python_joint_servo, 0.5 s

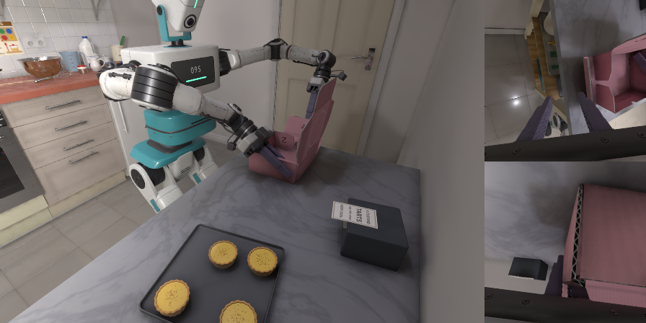R joints 99 17 -119 115 -151 77 -66, 553 -33 839, 83 5 -56, -6 100 0, 8. L joints 110 69 -112 91 -57 76 -159, 470 316 878, 4 -46 -89, 6 -89 46, 56. Torso joints 260. Base. Camera 811 -626 1242, -52 70 -50, 81 59 -1
right.servo_j([1.722, 0.293, -2.069, 2.000, -2.639, 1.352, -1.145])
right.gripper.move(0.008)
left.servo_j([1.919, 1.198, -1.952, 1.592, -1.003, 1.322, -2.773])
left.gripper.move(0.056)
torso.move(0.260)
base.move(0.000, 0.000, 0.000)

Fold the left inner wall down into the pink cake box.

right.servo_j([1.716, 0.293, -2.073, 1.989, -2.635, 1.338, -1.148])
right.gripper.move(0.000)
left.servo_j([1.763, 1.166, -1.929, 1.586, -0.715, 1.118, -2.935])
